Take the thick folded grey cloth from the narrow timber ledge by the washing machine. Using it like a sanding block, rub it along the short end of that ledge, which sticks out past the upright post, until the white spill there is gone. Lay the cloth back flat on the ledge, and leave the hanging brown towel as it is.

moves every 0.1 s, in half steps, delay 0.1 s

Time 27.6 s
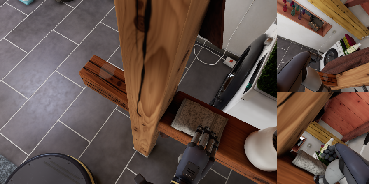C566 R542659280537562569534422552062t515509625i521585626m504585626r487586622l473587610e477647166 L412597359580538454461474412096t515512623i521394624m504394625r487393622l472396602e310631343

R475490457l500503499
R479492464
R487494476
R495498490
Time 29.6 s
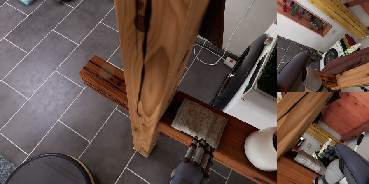C566 R538658271537562569534422552070t515504625i521589626m504589626r487589622l473591609e471642157 L412597359580538454461474412096t515512623i521394624m504394625r487393622l472396602e309631343

done
